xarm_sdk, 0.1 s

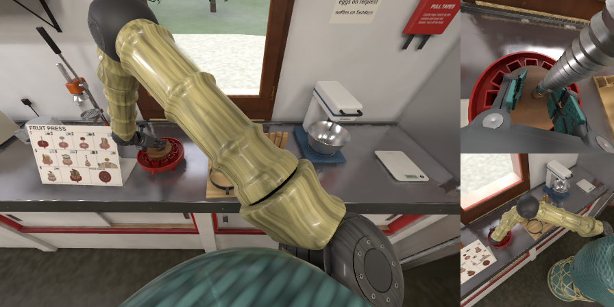R 897 -208 124, 35 -55 -76, -84 -54 0, 48. Base. Head -40 45. Camera 113 -53 752, 54 -45 -71, -64 -77 0
arm.set_servo_cartesian([896.9, -208.2, 124.4, 179.7, -40.6, -57.2])
arm.set_gripper_position(368)
base.move(0.0, 0.0, 0.0)
head.move(-40.0, 45.0)

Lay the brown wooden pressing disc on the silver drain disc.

arm.set_servo_cartesian([896.4, -207.7, 120.1, 179.8, -40.6, -57.3])
arm.set_gripper_position(294)
head.move(-39.9, 45.0)
